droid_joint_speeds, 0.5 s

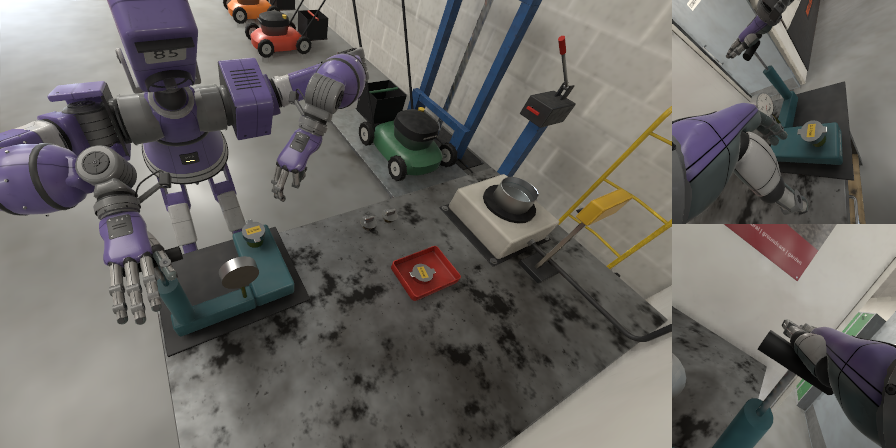R joints 137 49 -89 124 -137 80 -100, 576 -119 231, 47 1 -88, 88 0 47, 29, tips 54 104 74, 27 143 97, 4 153 102, -17 145 97. L joints 11 106 44 126 123 -63 -11, 392 203 216, 0 0 -100, -55 84 0, 81, tips 15 1 125, 24 -94 126, 6 -94 126, -10 -40 66. Torso joints 356. Camera 931 -7 753, -54 36 -76, 44 89 10

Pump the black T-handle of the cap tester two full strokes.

[-0.18, 0.02, -0.17, 0.06, -0.31, -0.08, 0.18, 0.69, 0.000, 0.000, 0.000, 0.000, 0.000, 0.000, 0.000, 0.000, 0.000, 0.000, 0.000, 0.000, -0.01, 0.01, 0.00, -0.01, 0.00, 0.01, 0.00, 0.16, 0.000, 0.000, 0.000, 0.000, 0.000, 0.000, 0.000, 0.000, 0.000, 0.000, 0.000, 0.000, -0.001]
